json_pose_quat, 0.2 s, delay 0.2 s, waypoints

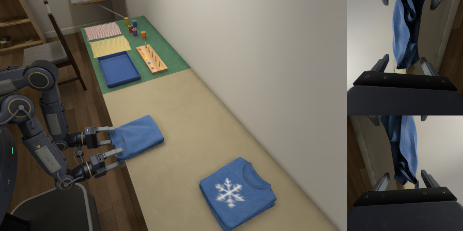R 545 -73 789, 97 15 -20, 21 0 98, 88. L 544 58 789, 97 -15 -21, -21 1 -98, 88. Base. Camera 592 -569 1559, 27 60 -75, 91 -42 -2
{"right": {"position": [0.545, -0.073, 0.789], "rotation": [0.402, 0.515, 0.581, 0.486], "gripper": 0.088}, "left": {"position": [0.544, 0.058, 0.789], "rotation": [0.405, -0.514, 0.583, -0.482], "gripper": 0.088}, "base": [0.000, 0.000, 0.000]}

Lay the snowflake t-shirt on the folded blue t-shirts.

{"right": {"position": [0.546, -0.069, 0.788], "rotation": [0.407, 0.511, 0.579, 0.488], "gripper": 0.048}, "left": {"position": [0.544, 0.057, 0.789], "rotation": [0.406, -0.513, 0.580, -0.486], "gripper": 0.040}, "base": [0.001, 0.000, 0.000]}
